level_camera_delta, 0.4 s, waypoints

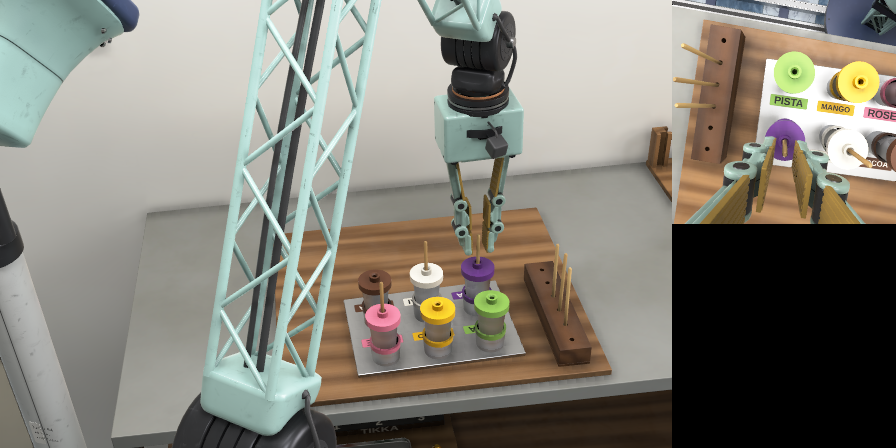R 166 885 1217, 1 100 -4, -99 0 -11, 22. Base. Camera 1047, -4 57 82, 100 7 0

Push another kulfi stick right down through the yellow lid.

R519434497500500500506 B500500500
